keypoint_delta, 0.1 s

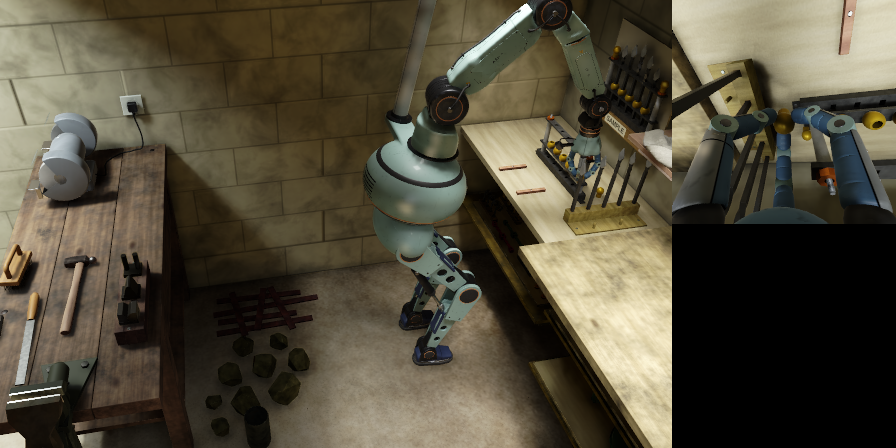R 797 1136 1700, 5 100 -6, 45 3 89, 20, tips 0 -18 146, 16 9 146, -16 9 145. Base. Camera 1963, 0 62 79, 100 0 0

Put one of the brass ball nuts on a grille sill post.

R513445502503501515483500491t500508496i489494494m511494495
